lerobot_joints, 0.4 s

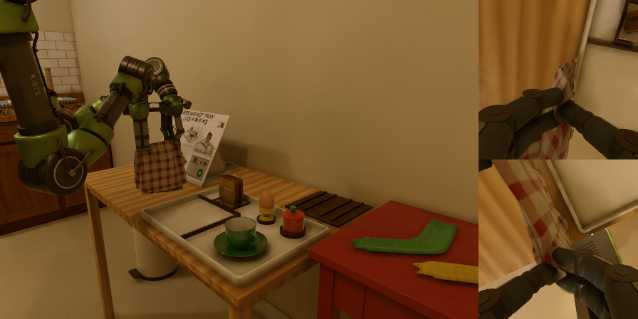R joints -23 1 131 27 -99 148, 408 -30 974, 0 0 -100, -39 -92 0, 0, tips 0 -9 144, 12 3 145, -12 3 146. L joints -22 20 104 36 -102 131, 522 -27 974, 0 0 -100, 7 -100 0, 0, tips 0 9 145, 12 -4 147, -12 -3 146. Torso joints 633. Base. Camera -29 -968 1201, 64 72 -27, 74 -67 -2
{"right_j1.pos": -22.7, "right_j2.pos": 0.7, "right_j3.pos": 130.7, "right_j4.pos": 27.1, "right_j5.pos": -99.3, "right_j6.pos": 148.0, "right_grip.pos": 0, "right_thumb_x.pos": 0.0, "right_thumb_y.pos": -9.4, "right_thumb_z.pos": 144.2, "right_index_x.pos": 11.5, "right_index_y.pos": 3.3, "right_index_z.pos": 145.3, "right_middle_x.pos": -11.5, "right_middle_y.pos": 3.4, "right_middle_z.pos": 145.6, "left_j1.pos": -22.1, "left_j2.pos": 20.4, "left_j3.pos": 104.0, "left_j4.pos": 36.0, "left_j5.pos": -101.5, "left_j6.pos": 130.9, "left_grip.pos": 0, "left_thumb_x.pos": 0.0, "left_thumb_y.pos": 8.9, "left_thumb_z.pos": 144.8, "left_index_x.pos": 11.5, "left_index_y.pos": -3.9, "left_index_z.pos": 146.5, "left_middle_x.pos": -11.5, "left_middle_y.pos": -3.1, "left_middle_z.pos": 146.3, "t1.pos": 632.9, "forward.pos": 0.0, "left.pos": 0.0, "turn_left.pos": 0.0}

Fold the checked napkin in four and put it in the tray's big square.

{"right_j1.pos": -22.7, "right_j2.pos": 0.6, "right_j3.pos": 130.8, "right_j4.pos": 27.2, "right_j5.pos": -99.3, "right_j6.pos": 148.0, "right_grip.pos": 0, "right_thumb_x.pos": 0.0, "right_thumb_y.pos": 4.9, "right_thumb_z.pos": 137.5, "right_index_x.pos": 11.5, "right_index_y.pos": -6.3, "right_index_z.pos": 140.9, "right_middle_x.pos": -11.5, "right_middle_y.pos": -6.4, "right_middle_z.pos": 141.0, "left_j1.pos": -22.1, "left_j2.pos": 20.4, "left_j3.pos": 104.0, "left_j4.pos": 36.0, "left_j5.pos": -101.5, "left_j6.pos": 130.9, "left_grip.pos": 0, "left_thumb_x.pos": 0.0, "left_thumb_y.pos": -6.3, "left_thumb_z.pos": 137.6, "left_index_x.pos": 11.5, "left_index_y.pos": 8.6, "left_index_z.pos": 140.6, "left_middle_x.pos": -11.5, "left_middle_y.pos": 8.5, "left_middle_z.pos": 140.5, "t1.pos": 632.9, "forward.pos": 0.1, "left.pos": 0.1, "turn_left.pos": 0.0}
